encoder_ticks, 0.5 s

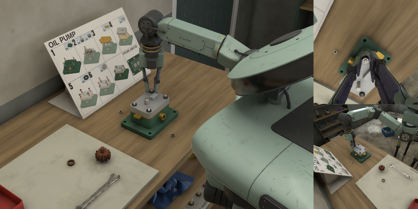R joints 66 117 -83 85 -64 98 63, 726 -171 109, 0 0 -100, -65 -76 0, 19. Torso joints 581. Base. Camera -154 598 848, 61 -55 -57, -67 -75 1
2801,3379,1104,3017,1325,3168,2763,19,581,0,0,2048

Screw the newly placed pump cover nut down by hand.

2791,3317,1168,3017,1263,3224,2187,19,581,0,0,2048
